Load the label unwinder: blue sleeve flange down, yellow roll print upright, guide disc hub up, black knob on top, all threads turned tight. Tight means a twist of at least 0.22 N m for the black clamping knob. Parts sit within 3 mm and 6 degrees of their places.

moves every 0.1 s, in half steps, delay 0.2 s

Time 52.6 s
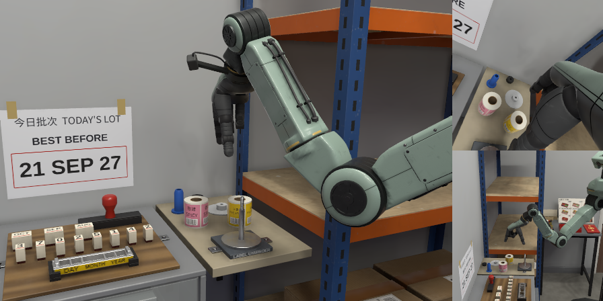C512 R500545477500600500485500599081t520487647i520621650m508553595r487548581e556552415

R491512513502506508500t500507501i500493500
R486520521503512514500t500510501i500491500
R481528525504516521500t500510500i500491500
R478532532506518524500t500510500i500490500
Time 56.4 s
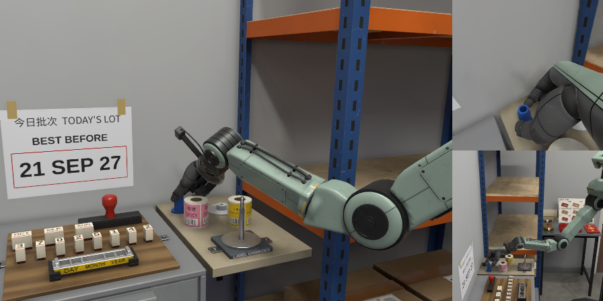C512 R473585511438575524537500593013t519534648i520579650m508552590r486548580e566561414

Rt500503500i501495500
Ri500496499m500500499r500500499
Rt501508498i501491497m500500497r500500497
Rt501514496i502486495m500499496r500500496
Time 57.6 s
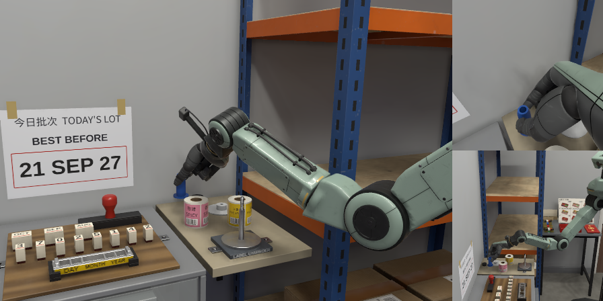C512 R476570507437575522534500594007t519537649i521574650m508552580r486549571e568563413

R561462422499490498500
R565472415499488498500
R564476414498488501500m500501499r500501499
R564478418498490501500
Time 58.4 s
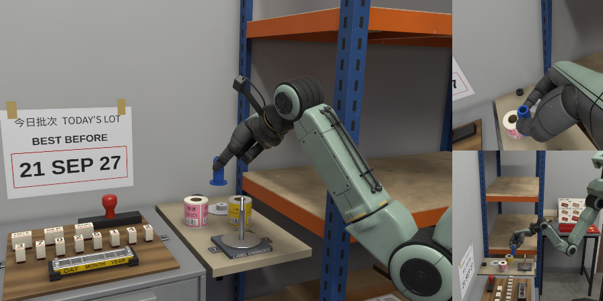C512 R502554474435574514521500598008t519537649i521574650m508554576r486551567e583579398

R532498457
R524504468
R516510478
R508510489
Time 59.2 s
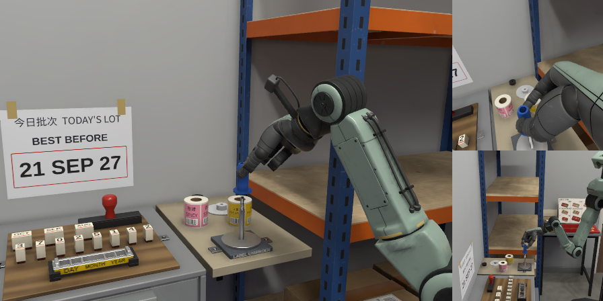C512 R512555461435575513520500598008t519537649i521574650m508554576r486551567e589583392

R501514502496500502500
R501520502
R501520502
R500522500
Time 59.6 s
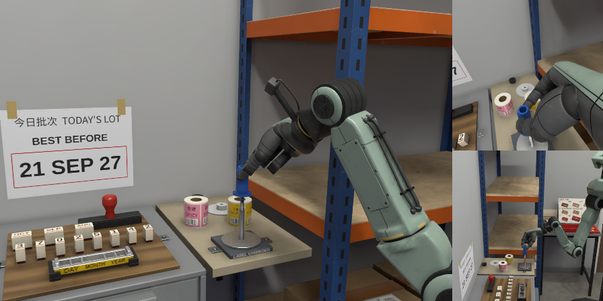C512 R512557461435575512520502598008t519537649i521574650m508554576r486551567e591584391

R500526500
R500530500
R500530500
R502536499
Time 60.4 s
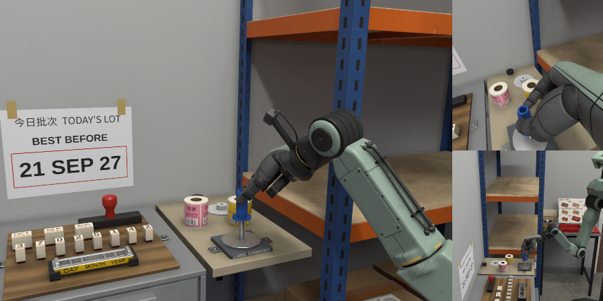C512 R512571461435575512520502598008t519537649i521574650m508554576r486551567e599587385

R502536499
R500530500
R500520500
R500512500
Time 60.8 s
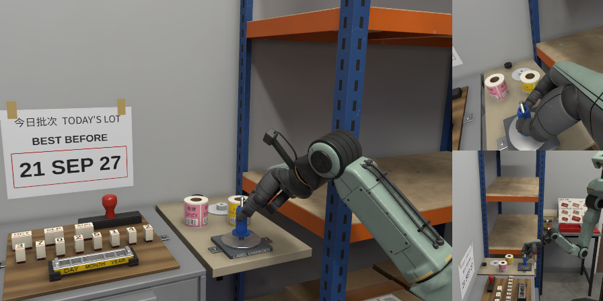C512 R512580461435575512520502598008t519537649i521574650m508554576r486551567e603589382

R500508500
hold
hold
Rt502511497i502489497
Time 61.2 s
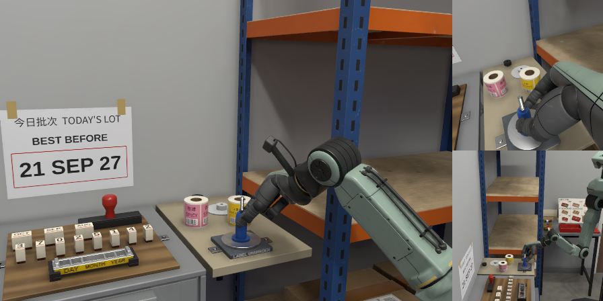C512 R512581461435575512520501598008t520537649i521574650m508554576r486551567e604589381

R500500500500502500500t501504499i501496499
R500500500500504500500t500499500i500501500
hold
R500500500500502500500
R500498500500504500500t500499500i500501500
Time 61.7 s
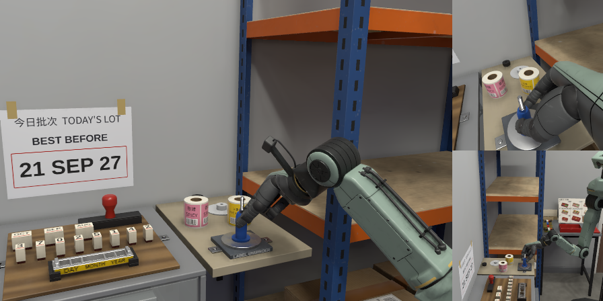C512 R512581461435575514522501598011t520535649i521576650m508554576r486551567e604589381

R499482498499504498500t500497500i499503500
R499462498499506498500t500493500i499508500m500499503r500499503
R500442500499510498500t500491500i499509500m500499504r500499506
R499426503499514498500t500490500i499510500m500499509r500499506
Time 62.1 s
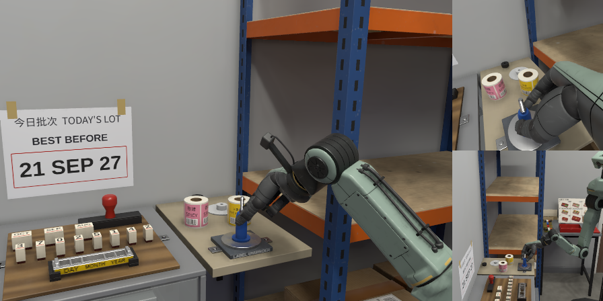C512 R512577461436575516525502597016t520532649i520580650m508554577r486551568e601588383

R500416509500516496500t500490500i499510500r500499507
R505416522499520494500t500490500i500510500m500500507r500499506
R515448546497522495500t500489500i500511500m499500505r500499505
R521486568497522495500t500490500i500510500
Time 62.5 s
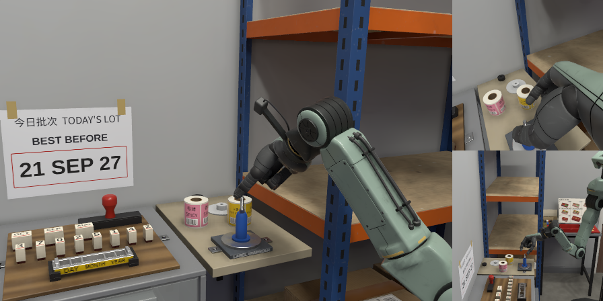C512 R513560463440577523537501593035t519519649i519593650m508553586r486549577e588583390

R524520573500520496500t500494500
R519538564500516496500
R516544553501512497500
R512540546502508499500
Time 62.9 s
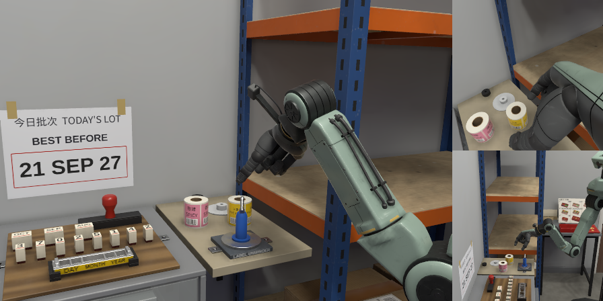C512 R517563478447579530550501586049t519510649i519603650m507553589r486549580e585580396

R507536537
R506532529
R501526520
R499520512
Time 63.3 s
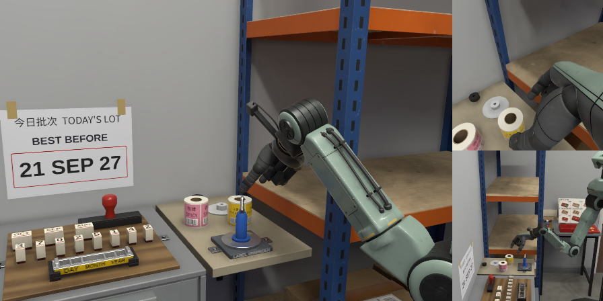C512 R519571487448579532553500585049t519510649i519603650m507553589r486549580e588581397

R498510505
hold
hold
hold
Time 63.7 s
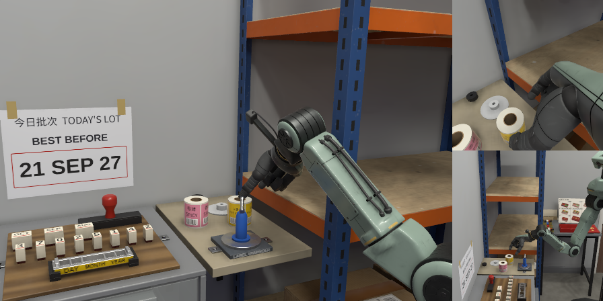C512 R519573488448579532553500585049t519510649i519603650m507553589r486549580e589581397

R488516508t500503500i500499500
R478532514i500500499
R474540515t500507500i500495500m501500498r500500498
R476536515t500501500i500499500m501500500r500499500
R481528512t500499500i500499500m500500501
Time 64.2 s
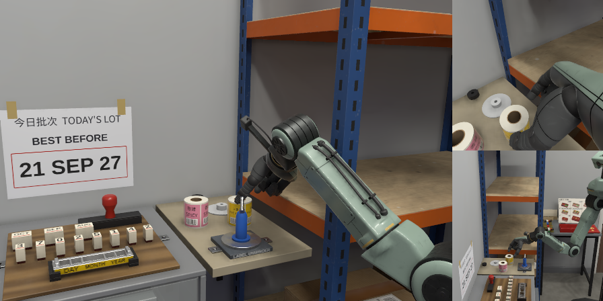C512 R515579491448579532553500585045t520513649i519601650m508553589r486549579e588581397

R487520509r500500501
R493510504
R498504501
hold
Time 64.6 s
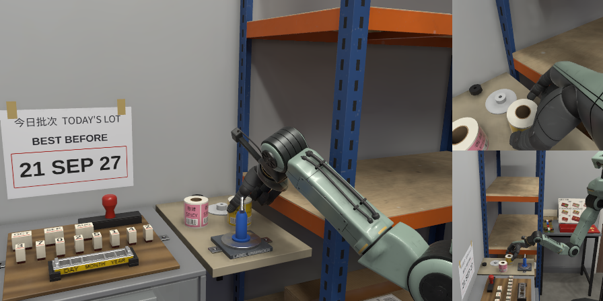C512 R512584493448579532553500585045t520512649i519600650m508553590r486548580e587581397

hold
Rt500502500i500498500
Rt500505500i500495500
Ri500495500
Rt500504500i500495500
Rt500504500i500495500
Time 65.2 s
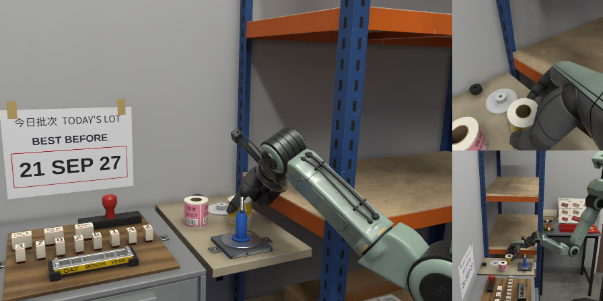C512 R512584493448579533553500585040t520515649i519597650m508553590r486548580e587581397

Rt500499500i500495500
Ri500495500
Rt500504500i500497500
Rt500512499i501491499m500500497r500500497
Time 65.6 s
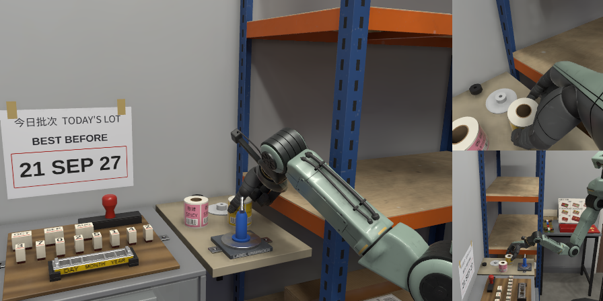C512 R512584493448579533553500585036t520517649i519592650m508553590r486548580e587581397

Rt501518497i502485497m500500496r500500496
R500496500t501518497i502483497m500500496
R501478497500496500500t501519497i502481496m500500496r500500497
R500458491500492500500m500500496r500500497
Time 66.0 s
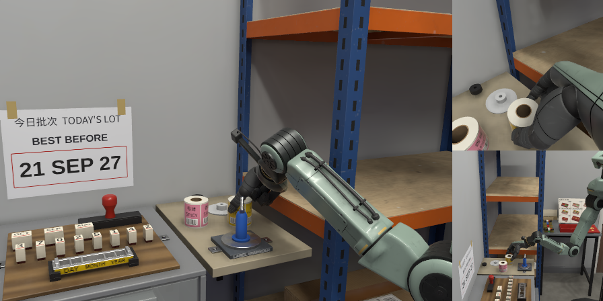C512 R512584493448579532553500585033t520519649i520590650m508553586r486549576e587581397

R501440479500484500500m500500496r500500497
R502428465500476500500m500500496r500501497
R504424451500470500500m500500496r500501497
R501424441499466498500
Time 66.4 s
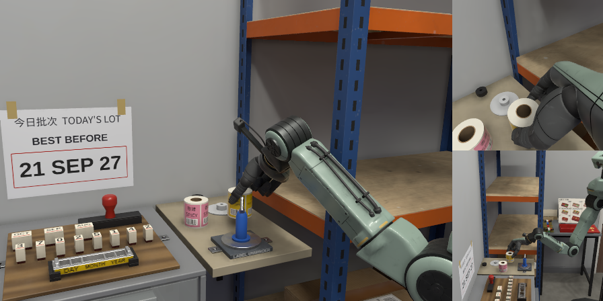C512 R512574489445579528545500589033t520519649i519589650m508553581r486549573e587580399

R501430436499468498500i503482497m500501497r500501497
R499438437500470500500
R499448440498476501500
R500458444498482501500r500501499
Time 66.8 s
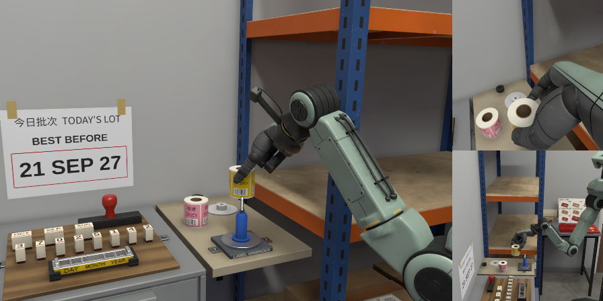C512 R512558476441579515524499597033t520519649i519589650m508554577r486550569e586579400

R499476449
R499492458
R499508471499498498500
R500516487
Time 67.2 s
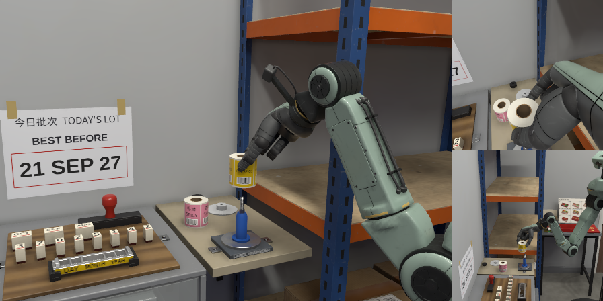C512 R512551464439579509513500599033t519519649i520590650m508554576r486551568e584579398

R501514497
R500506500498500501500
hold
hold
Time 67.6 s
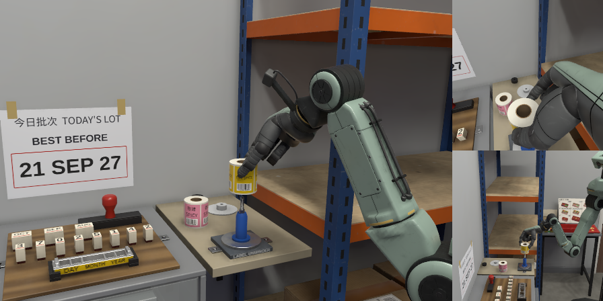C512 R512553461440579508513500599033t519519649i520590650m508554576r486551568e586581396

R501506497
R501516497
R500524500499500503500
R500528500
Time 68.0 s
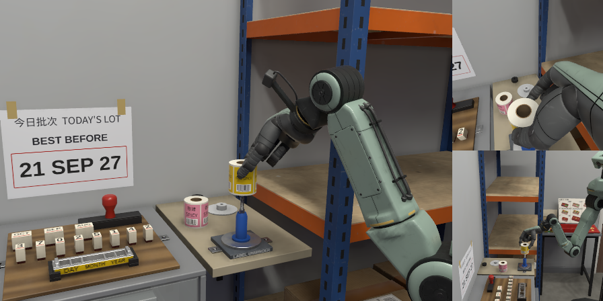C512 R512555461439579507513500599033t519519649i520590650m508554576r486551568e587581395

R502532499
R502534499
R500534500
R500532500
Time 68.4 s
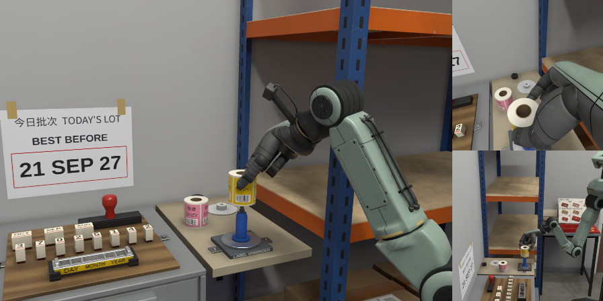C512 R512561461439579507513501599033t519519649i520590650m508554576r486551568e592584392

R500534500
R502534499
R502536499
R500534500
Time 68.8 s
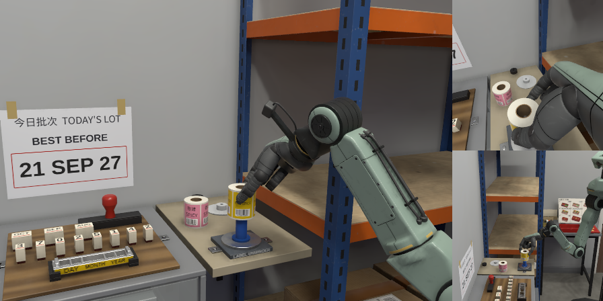C512 R512569461439579507513501599033t519519649i520590650m508554576r486551568e596586388

R500532500
R500526500
R502520499
R502512499
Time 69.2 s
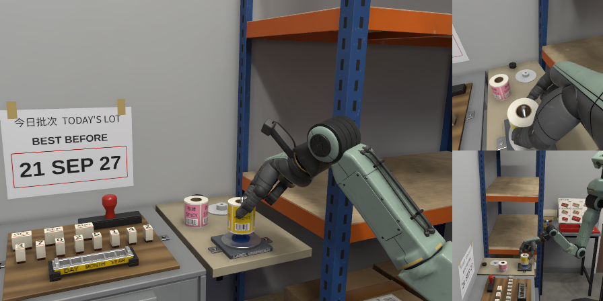C512 R512576461439579507513501599033t519519649i520590650m508554576r486551568e600587385

R500508500
R500504500
Rt502519497
hold
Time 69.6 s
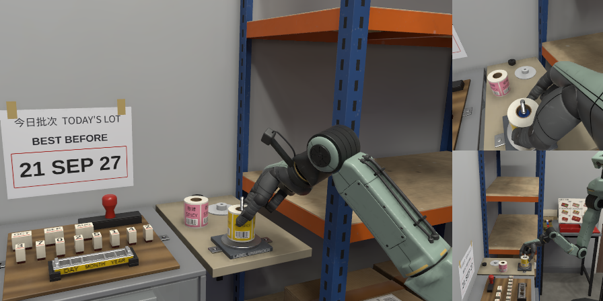C512 R512579461438578507513501599033t519519649i520590650m508554576r486551568e601588384

hold
Rt501510499i501491499
R500500500500502500500t499500500i500499500
R500500500500504500500t500499500i500501500
hold
R500500500500502500500t500499500i500501500
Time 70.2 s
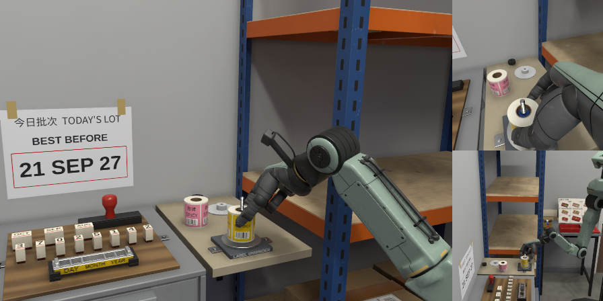C512 R512579461438578508514501599035t519518649i520591650m508554576r486551568e601588384

R500496500500504500500
R500478500500512500500t500496500i500505500m500500501r500500501
R499458503500518500500t500494500i500508500m500499506r500498505
R499446512502526499500t500496500m500500507r500499506
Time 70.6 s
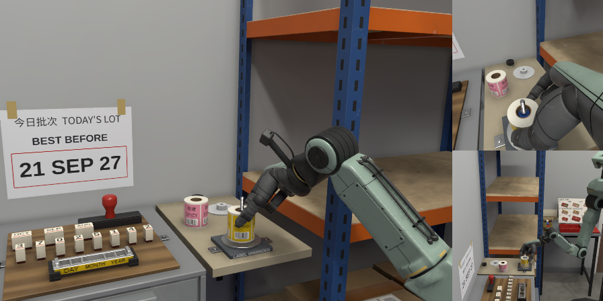C512 R512578461439578510517501599038t519516649i520592650m508554576r486551568e600587385

R498448521502534499500t500499500i500503500m500500507r500499507
R495460534501538502500m500500507r500499506
R493476544501538502500m500499506r500499505
R492492551502538499500
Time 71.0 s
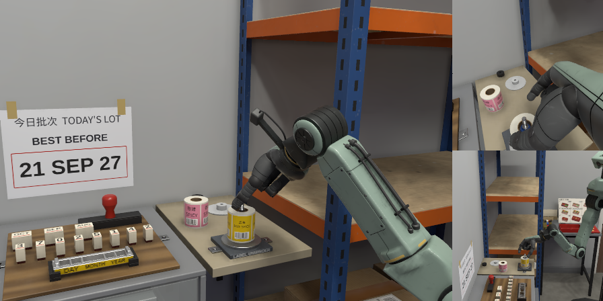C512 R512567465442578524538500592045t519512649i520599650m508553584r486550575e588583389

R492506556502538499500
R493518564501536502500
R494526573501534502500
R494534581503520501500
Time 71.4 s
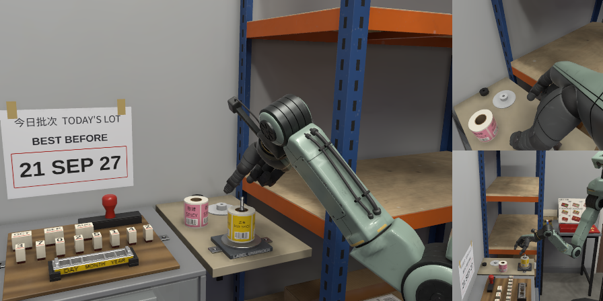C512 R510567477451577540563500578044t519512649i520599650m508552589r486549579e579578395

R495538586502506499500
R494536580r500500501
R494532568
R494530555501500502500
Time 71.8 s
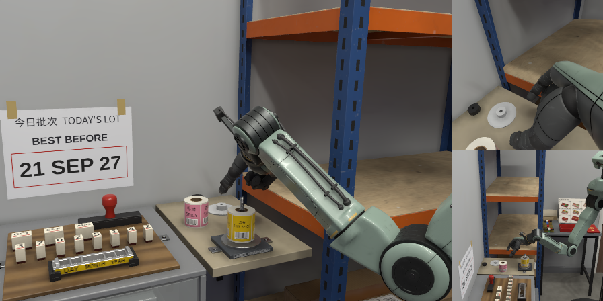C512 R509574496456577546572500569044t519512649i520599650m508552589r486549579e576574402

R495526543
R494520532
R494518519
R497510508
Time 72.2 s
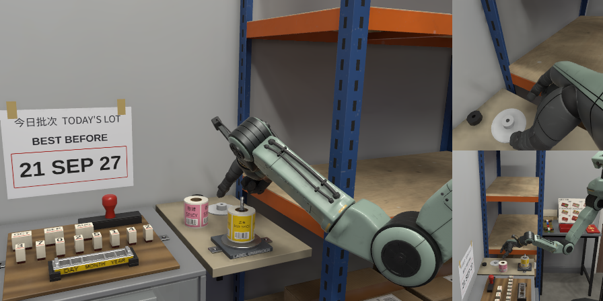C512 R508580507456577546572500569044t519512649i520599650m508552589r486549580e575571407

hold
R500500500
hold
R498502501t500502500i500498500
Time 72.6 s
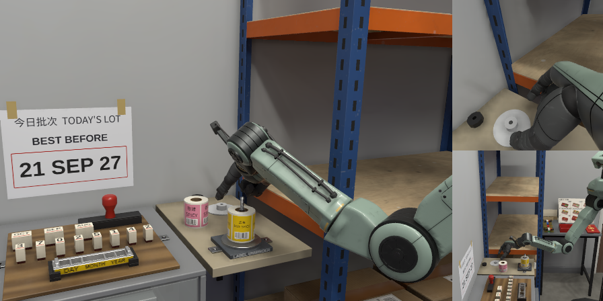C512 R507582509456577546572500569044t519512649i520599650m508552589r486549580e575571407

R491516509t500505500i500495500
R480532519t500508500i500492500
R478538523t500510500i500490500
R480536522t500500499i500499500
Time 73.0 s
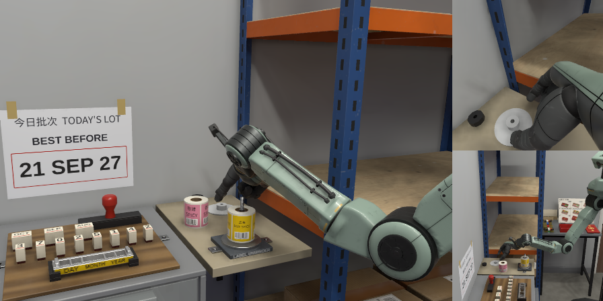C512 R505586511456577546572500569037t519517649i520594650m508552589r486549580e574570408

R484528517t500505499i500495499m500500499r500500499
R488520513t500499500i500498500m500500501r500499500
R495510507t500503500i500496500
Rt500503500i500497500m500500501
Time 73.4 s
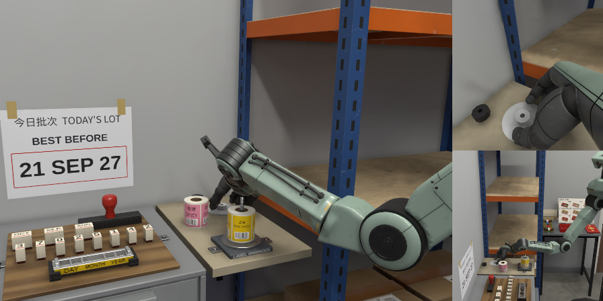C512 R501592515456577546572500569029t519522648i520588650m508552589r486549580e571567411

R500502500t500504500
Rt499500500i500499500
Rt500506499i501493499m500500498r500501498
Rt500509499i501491499m500499496r500500496
Rt500513498i501487498
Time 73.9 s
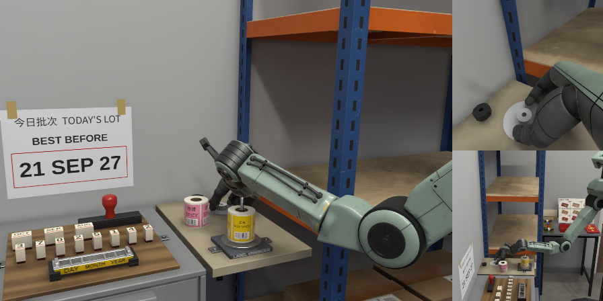C512 R501593515455577546572500569024t520525648i520585650m508552589r486548579e571567411

Rt500512498i501489498m500500496r500500496
Rt500510498i501490498m500500496r500500497
R500496500t500506499i501494499m500500496r500500497
R501480497500498500500t500506499m500500496r500501497
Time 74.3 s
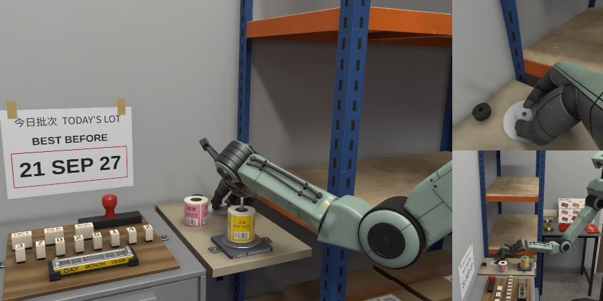C512 R501593515456577546572500569011t520534647i521576649m508552584r486548574e571567411

R502460495500494500500t500507499i501493499m500500496r500501497
R504444482500490500500t501508499m500500496r500501497
R510436466500486500500t501508499i501492498m500501497r500501497
R513436446500482500500t501510498i501490497
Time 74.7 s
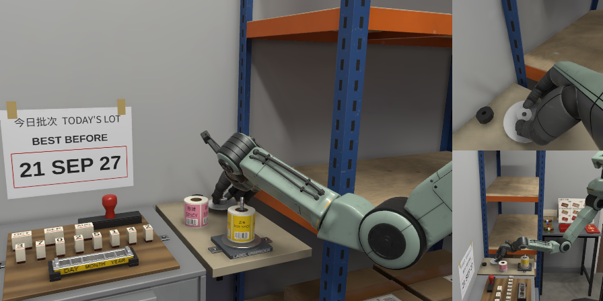C512 R501585513454577545569500572011t520534648i521576650m508552578r486549571e572568410

R515440432500476500500t502511498i502488497m500502499r500501498
R518450421499474498500t502513497i502487497m500502499r500502499
R519458414499474498500
R519464409500474500500t502515496i502486496
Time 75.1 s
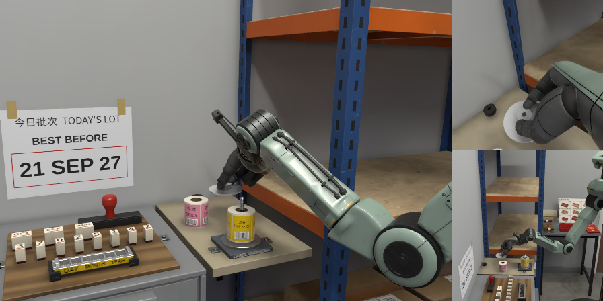C512 R504572499447577537557500582011t520534648i521576650m508554576r486551568e578574404

R520468411500476500500
R518472417498480501500
R515476423498482501500
R512480431499488498500
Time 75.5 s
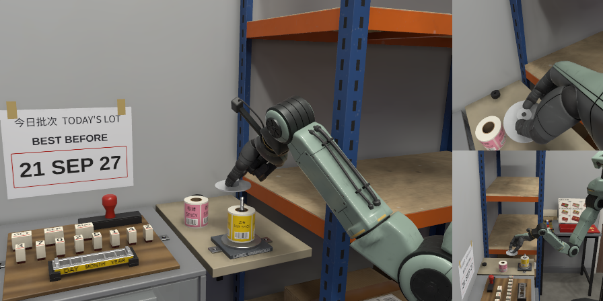C512 R508565479442576527542500591011t520535648i521575650m508554576r486552568e585580396

R511484438499494498500
R509490448
R508496458
R506504468
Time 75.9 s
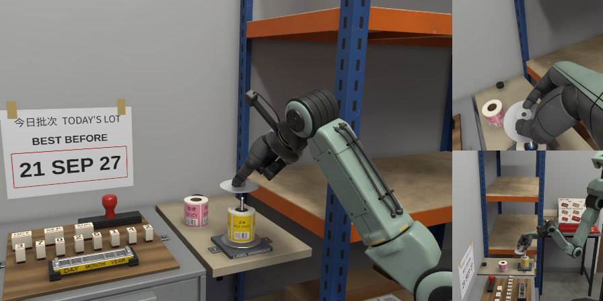C512 R511561466441577524537499593011t520535648i521575650m508554576r486552568e587582391

R502508479
R502506490
hold
hold
